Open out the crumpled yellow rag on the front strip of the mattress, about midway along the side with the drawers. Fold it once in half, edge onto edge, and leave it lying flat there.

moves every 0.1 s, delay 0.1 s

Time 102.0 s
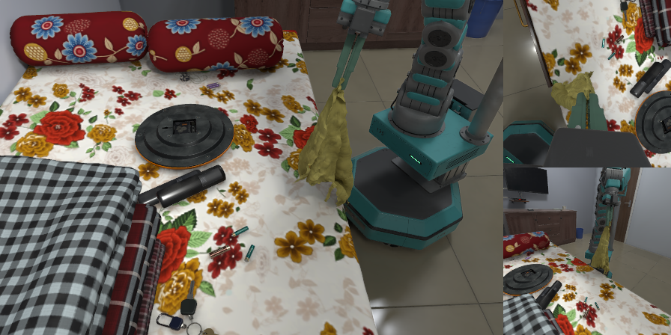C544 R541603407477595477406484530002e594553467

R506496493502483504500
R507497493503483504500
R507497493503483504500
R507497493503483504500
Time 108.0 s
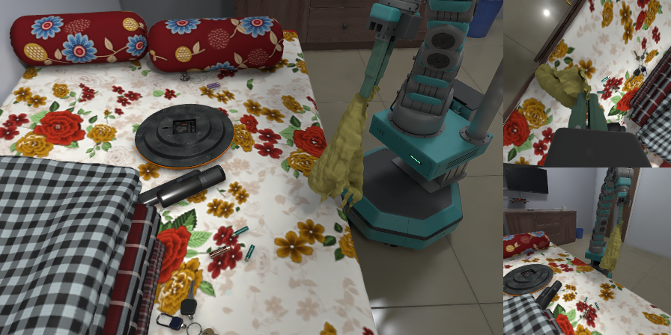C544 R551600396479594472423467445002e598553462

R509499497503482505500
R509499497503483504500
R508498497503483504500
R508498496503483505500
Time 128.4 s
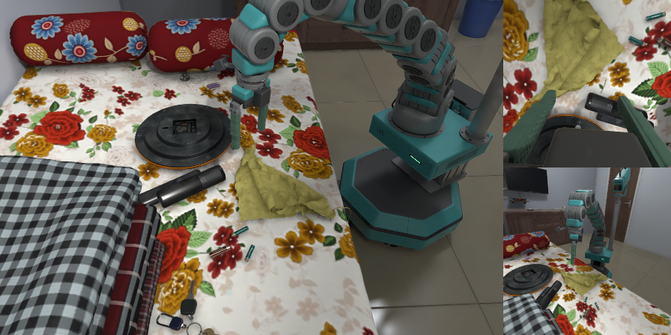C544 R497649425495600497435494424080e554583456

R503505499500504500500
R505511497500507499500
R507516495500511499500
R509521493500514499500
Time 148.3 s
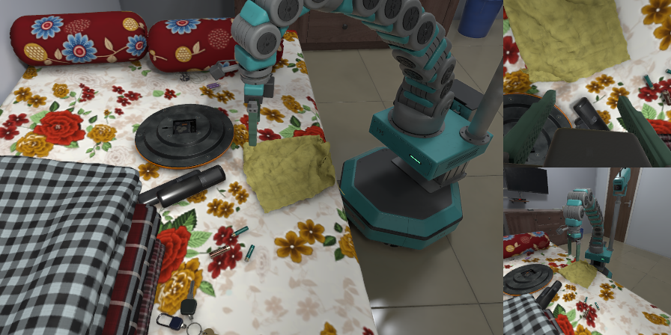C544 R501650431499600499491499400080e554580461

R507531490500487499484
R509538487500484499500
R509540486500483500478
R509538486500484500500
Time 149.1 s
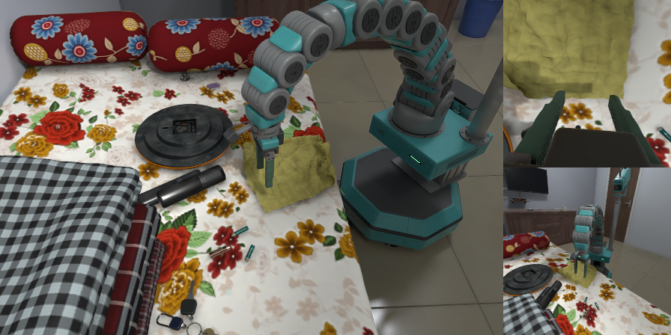C544 R507678421501600501531501405056e554589454

hold
hold
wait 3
R501499501
hold
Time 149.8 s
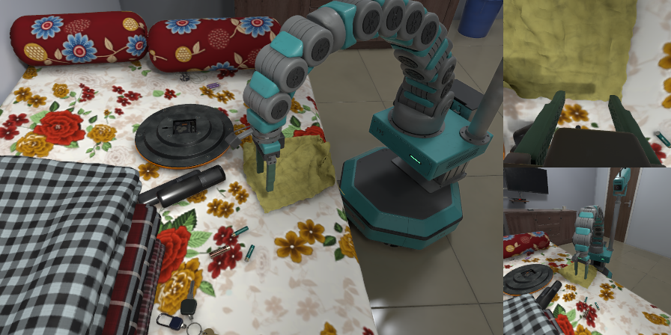C544 R507679420500600500534500406056e554589454

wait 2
R501503501
R501508501
R500513501
R499517500
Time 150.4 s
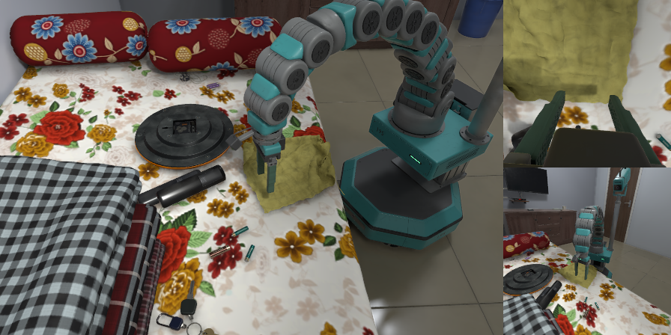C544 R508681420500600500534500406056e554590454

R499518500
R499517501
R500513501
R500509500
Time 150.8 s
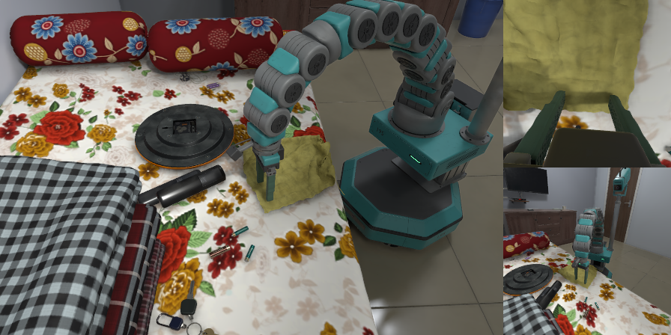C544 R507689420500600500534500406056e552594453

R500505500
hold
hold
hold
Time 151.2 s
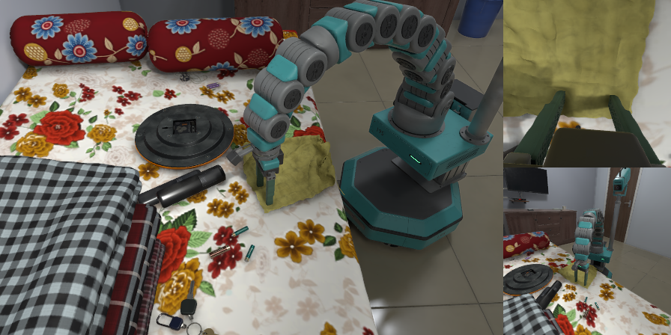C544 R507692420500600500534500406056e551595453

hold
R501500501
R501501501
R500501501500501499500
hold
R498501500500502500500
R496501498500504500500
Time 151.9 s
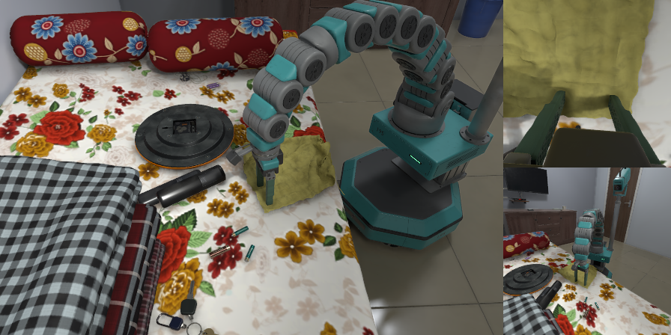C544 R507692420501600500533500406056e551595453

R491501496500507500500
R487502494500510500500
R485502493500513500500
R486502493500514500500
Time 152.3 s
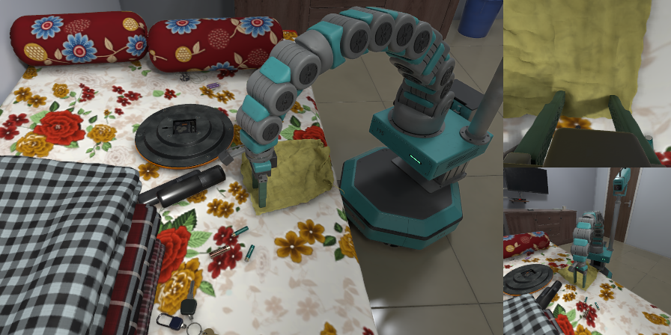C544 R503692418501600500521500402056e549598451

R485501493500513500500
R486501494500512500500
R490502496500509501500
R493502498500506501500
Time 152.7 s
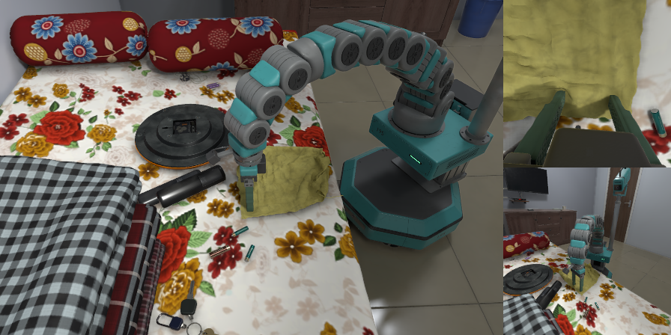C544 R497692415501600500503500400056e545603447

R497502499
hold
hold
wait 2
R500495501
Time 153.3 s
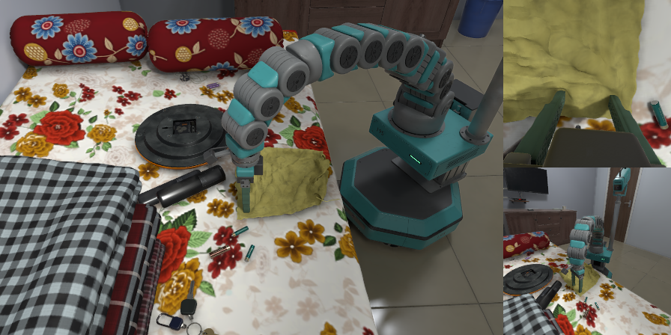C544 R496692414500600500499500400056e544604446

R501488501
R503476502
R507465503499500500505
R519462507
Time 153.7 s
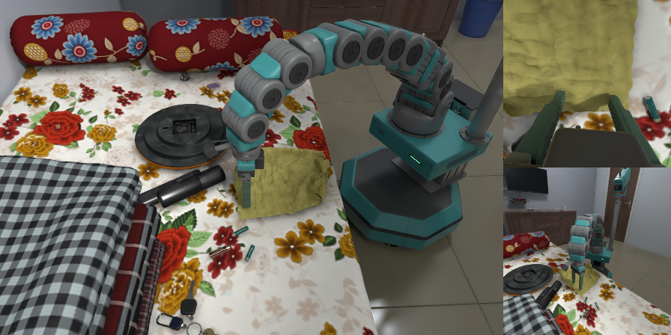C544 R497685414500600500499500400056e545601447

R531466512500500500509
R538471515
R540472515500500499514
R541474515
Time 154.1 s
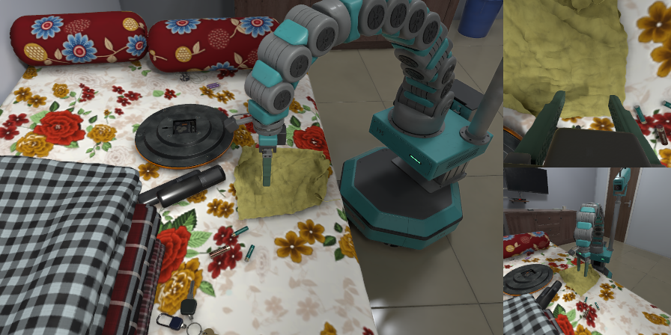C544 R510671419500600500499500400056e556586454

R541475515501500499519
R540474515
R540475515500500499507
R537476514
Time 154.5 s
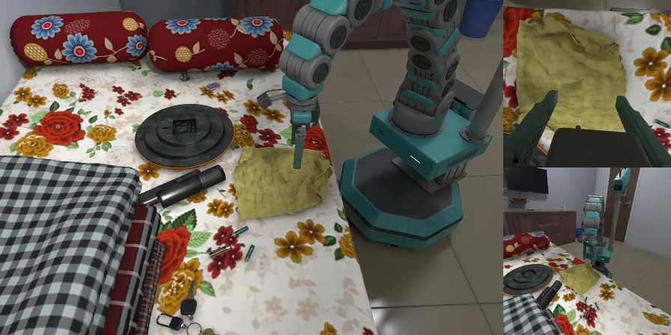C544 R528660425499600500499500400078e570573463

R534479513
R524485509
R515491505
R507497502
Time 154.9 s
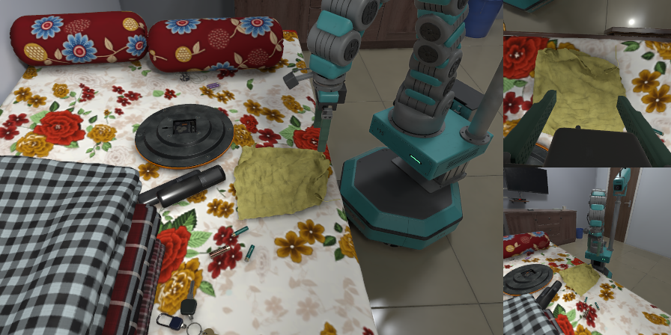C544 R540652430500600499499499400079e582565470

R503499501
hold
R500499501500500500500
R500500501
R500506499500501500500
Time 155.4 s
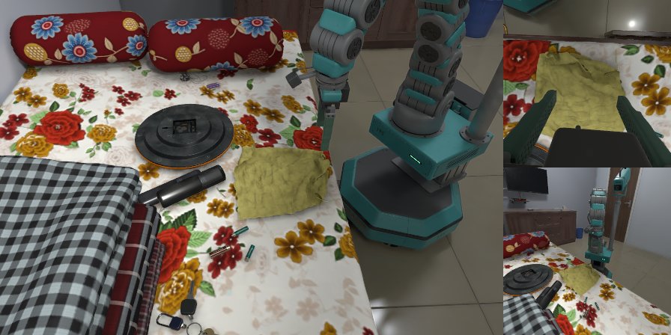C544 R541652430500600500499500400079e583564471

R501514496500503500500
R501527492500506500500
R502538489500508500500
R501543487500509501500
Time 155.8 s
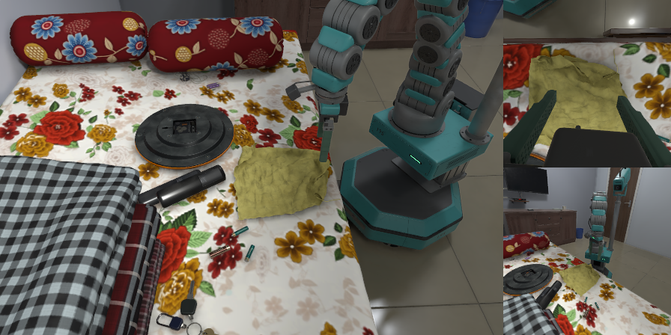C544 R542661427501600500493500400079e582567468

R502541489500509501500
R501530491499507501500
R500518494499504501500
R500508498499502500500
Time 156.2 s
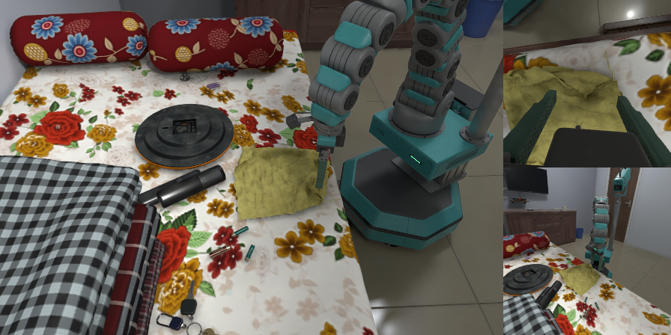C544 R542677422500600500481500402079e579575460

hold
hold
hold
R500504501500500500495
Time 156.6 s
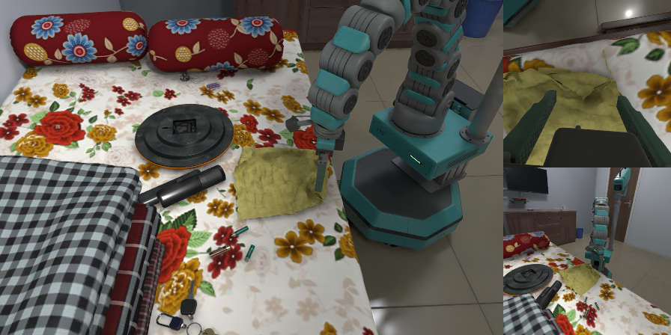C544 R542678422500600500480500402079e578576459

R499508501500500500481
R498513502
R498516502500500500467
R498518502
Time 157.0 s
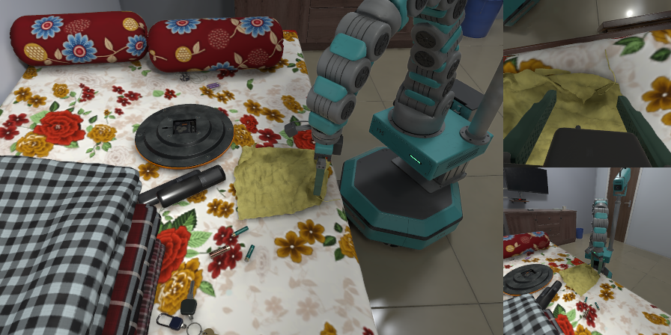C544 R541683422500600500480500402079e577578458

R497517502500500501460
R498513502
R499509501
R499504500
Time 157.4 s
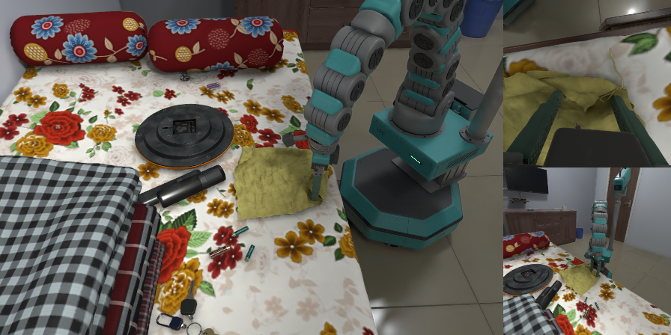C544 R541691423500600501480501402061e574582457

R499500500499500500500
hold
R500499501500500500497
R500499501500500500490
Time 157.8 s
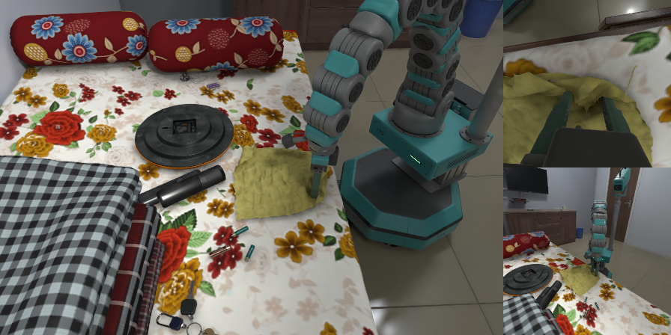C544 R540691423500600500480500402039e574583457

R500499500500500500490
R500499500500500500490
hold
R500499501499500500490
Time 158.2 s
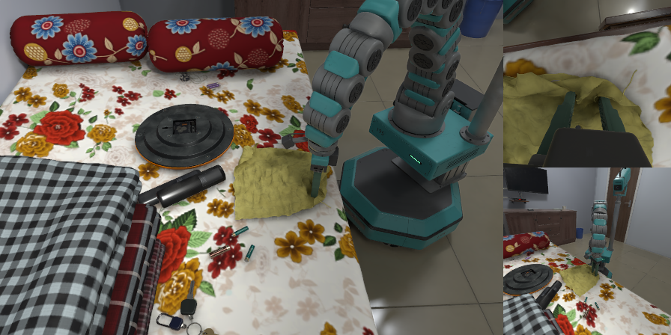C544 R540691423500600501480501402029e574583456

R500499501499500500495
R500499501500500500505
hold
hold
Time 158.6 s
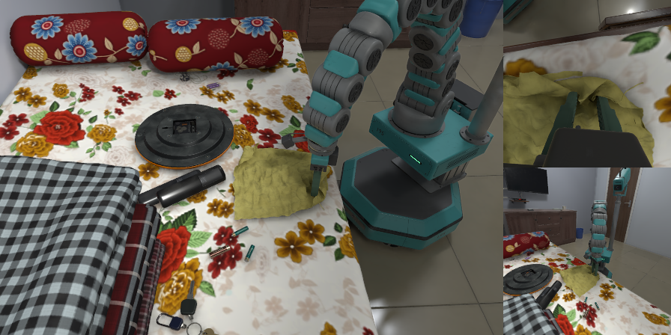C544 R540691423500600500480500402026e574583457

R500499501500500501490
R500499501500500501490
R501499500500500500490
hold
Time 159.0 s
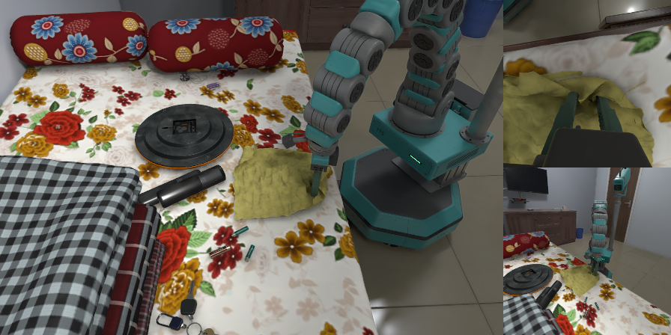C544 R540691423499600501480500402026e574583456

R500499501499500500490
R500499501499500500494
R500499501
R500499501500500500503
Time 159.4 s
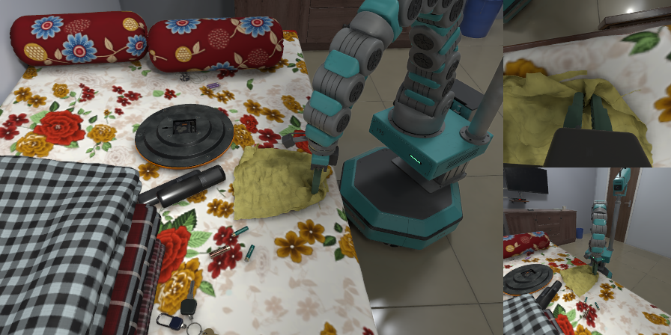C544 R540691423500600500480500402010e574583457

R500499501500500500495
R500499500500500500495
R500499500500500500494
R500499501500500500494
hold
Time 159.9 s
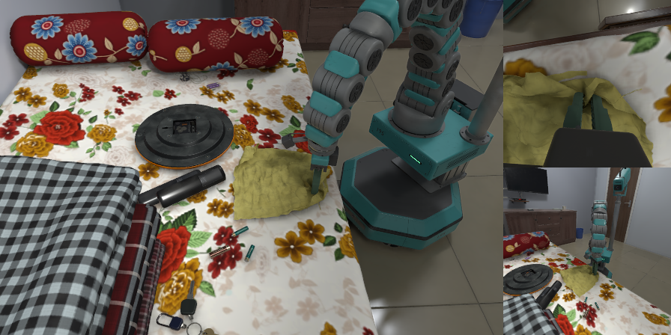C544 R540691423500600500480500402006e574583457

R500499501500500500495
hold
hold
hold
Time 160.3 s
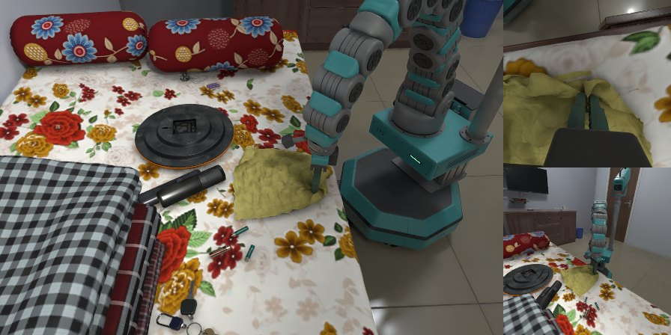C544 R540691423500600500480500402004e574583457

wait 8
R501500500
R501501500500500500511
hold
R500500501
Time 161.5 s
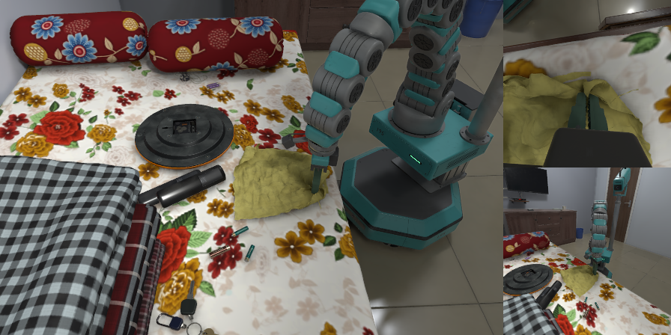C544 R540692423500600500480500402003e574583456

hold
hold
hold
R500499501499500500514
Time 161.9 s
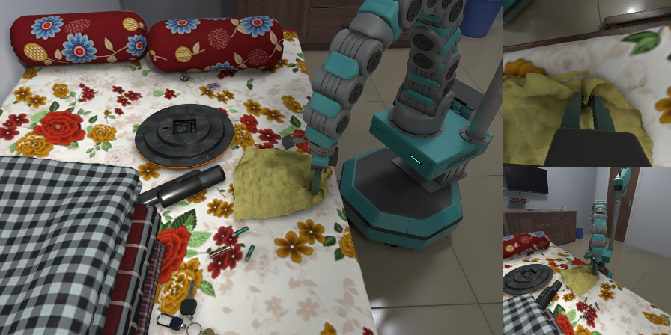C544 R540692423500600501480501402014e574583456

hold
R500500501
hold
R501501501500500500514
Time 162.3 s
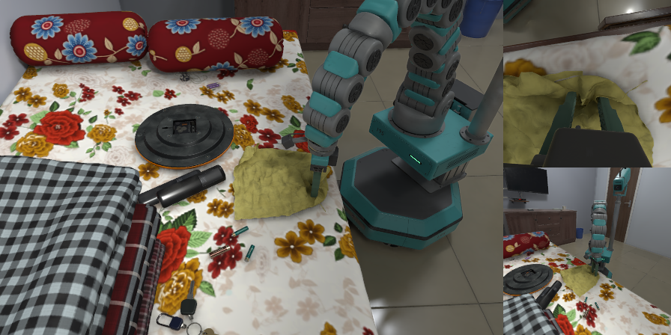C544 R540692423500600500480500402028e573583457

hold
hold
hold
R500501501500500500514
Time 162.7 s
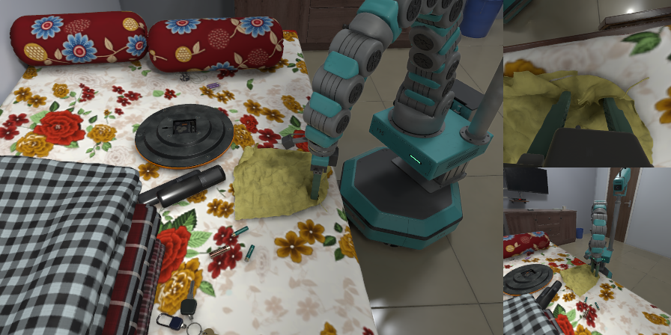C544 R540692423500600500480500402042e574583457

hold
hold
hold
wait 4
R500494501
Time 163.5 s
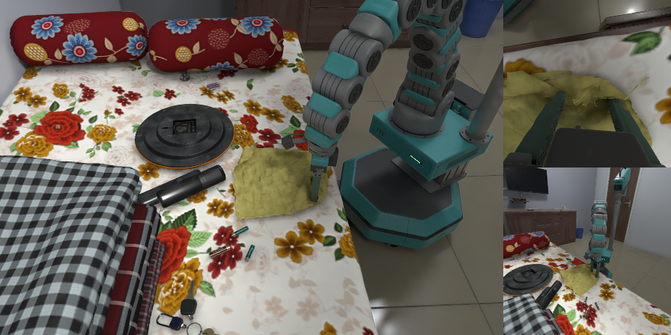C544 R540692423500600501480501402056e573583456

R500487501
R499480500499502501497
R498478500500506500500
R499484501500511500500
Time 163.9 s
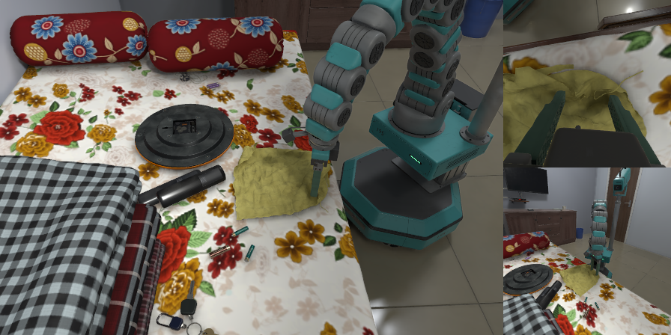C544 R540686423499600500478500402056e575580458

R500493502500515500500
R500497501500517500500
R499498501500517500500
R499498501500517500500
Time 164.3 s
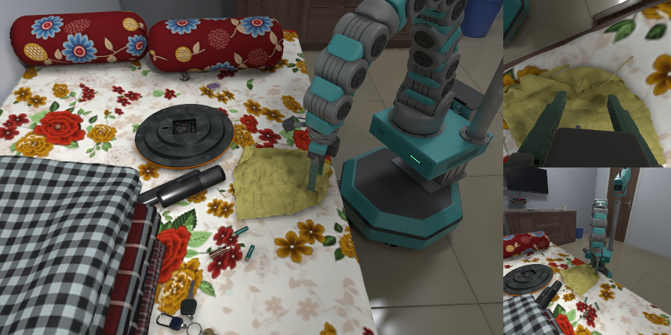C544 R539683423499600500456500410053e577578458

R499497501499517500497
R499497501499517500500
R499497501500517500495
R499497501500517500500
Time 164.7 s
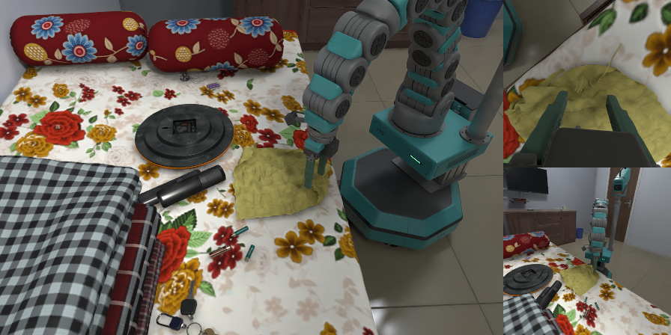C544 R539682423499600500435499424048e577578457

R499497501500518500500
R499497501500517500500
R499497500500517500497
R499497501499517500500
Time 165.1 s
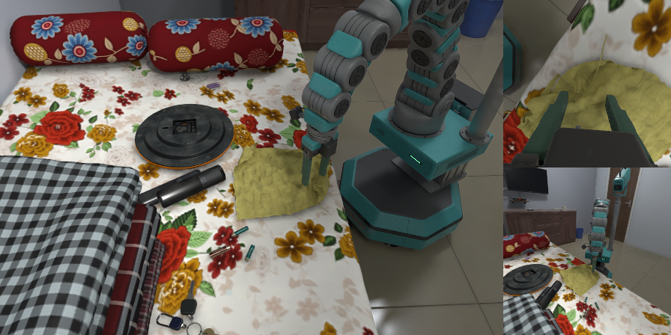C544 R538681423499600500417500444045e578578456

R499497501499517500500
R499497501500517500500
R499497501500517500497
R499497501500517500500
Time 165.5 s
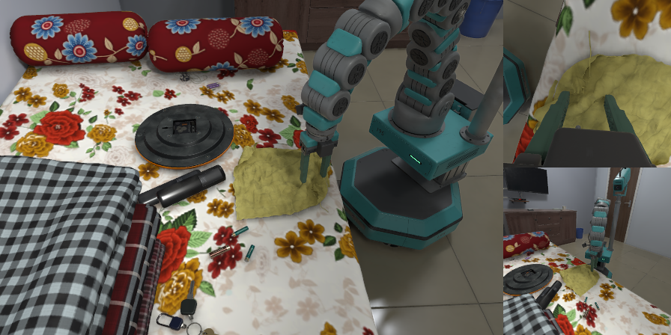C544 R538680423499600500405499468042e579578455

R499497501500517500500
R499497501500516500500
R499497501499514500500
R499498501499510500500
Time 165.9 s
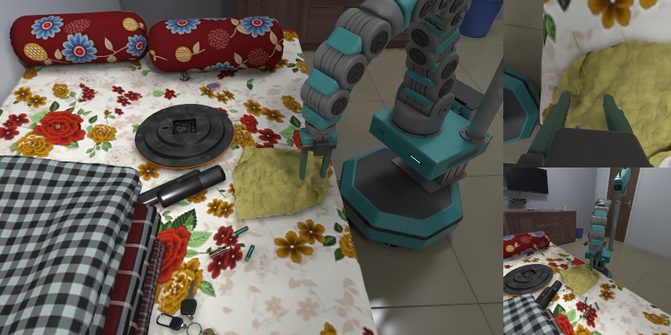C544 R537679423499600500400499492042e580578455

R500499500500506500500
R500499500500503500500
hold
hold
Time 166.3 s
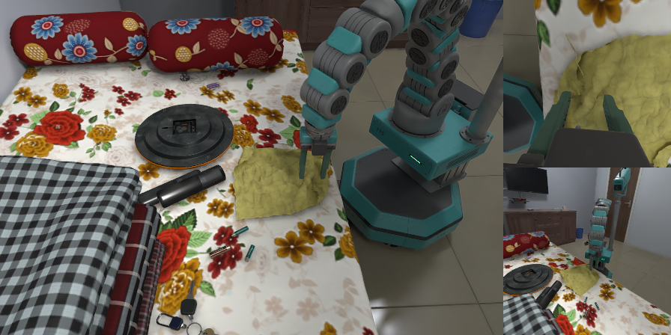C544 R537679423499600500400499501042e580578454

hold
R500502501500501499493
R499507502500504498481
R498513503500507496500
R497517503499510495469
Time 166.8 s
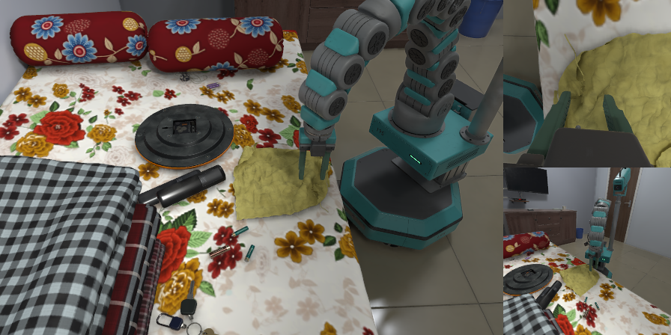C544 R537681423501600500400501503042e579579454

R496519503499511494500
R497519503499510494473
R498515503499508496500
R499509503500505498500
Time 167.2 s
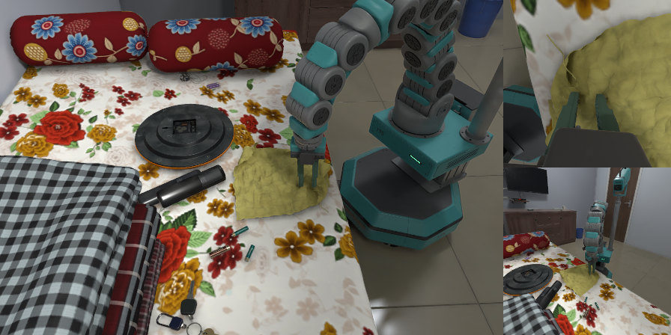C544 R535689424509600498402510519017e570584454

R500503502500502499500
hold
hold
R500500500
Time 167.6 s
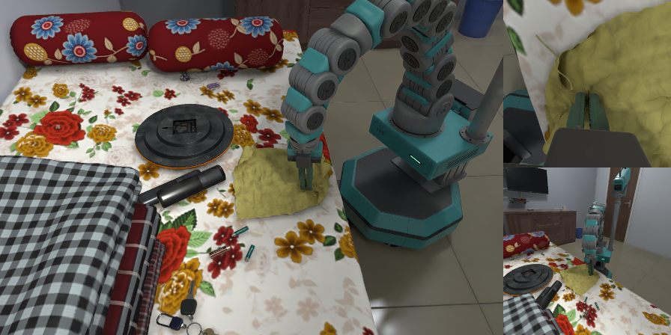C544 R535692425511599497403512523006e568586455

hold
R501501501
R501502501
R502502500500500501513
R505502499501501504500
R507501499501501505525
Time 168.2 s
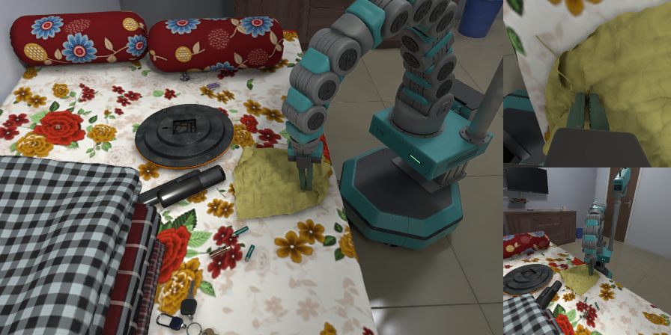C544 R535692425510599497403511523006e568586454

R507501499501500504500
R507501499500500502532
R508501499500500501500
R508501500500500501527
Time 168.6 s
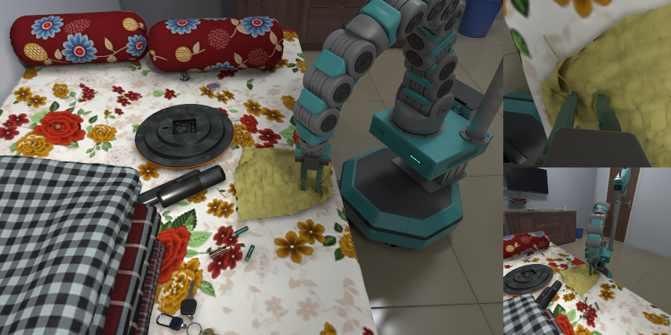C544 R538692424504600499403504524029e575584452

R508501500
R507501499500500500521
R507501499
R507501499500500500516
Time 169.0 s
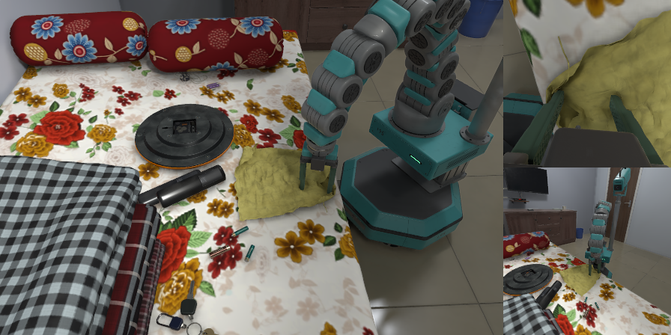C544 R541692423503600499403503524064e579584451

R507501499500500500500
R505500499500500500500
R503500500
hold
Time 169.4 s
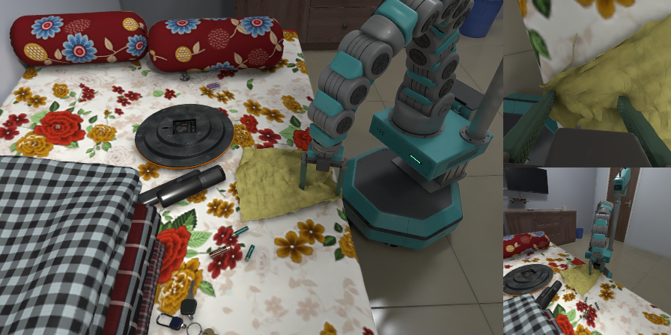C544 R544692422502600499403502524080e581583450

hold
R505497499
R510494498500500499500
R514489497
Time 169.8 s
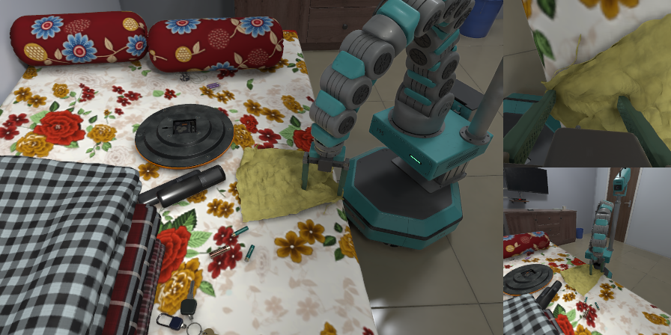C544 R545691422502600499403502524080e582583450

R515484498
R514476501500501500500
R511470505500504500500
R507476507499509501500
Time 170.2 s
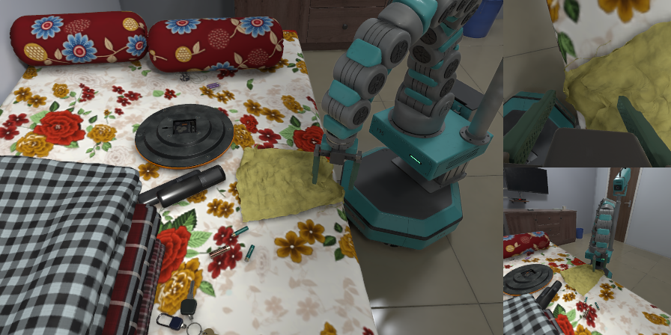C544 R551683421502600499403502525080e589578452

R504488507498514502500
R503495508498517502500
R503495509499517503500
R504494510498517503500
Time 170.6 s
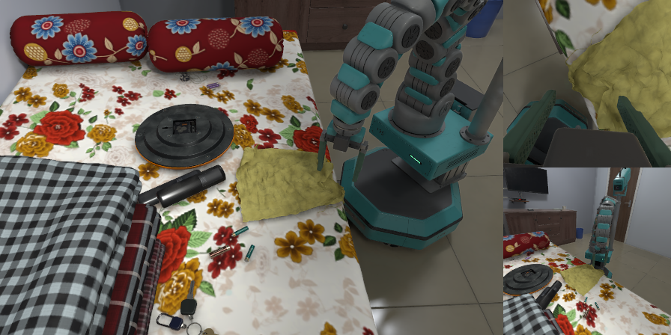C544 R553678425498600497411500546080e596574456

R504495511498517503500
R504496511499517502500
R504497511499516502500
R504496511498516503500
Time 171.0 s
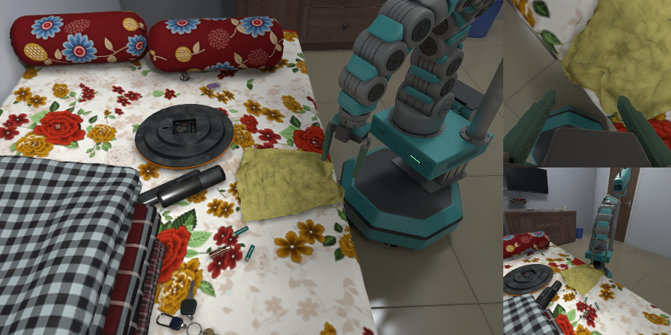C544 R555676429493600496426498567080e603573458

R504495511498517503500
R504496511498517503500
R504497512499517503500
R505496512499517503500
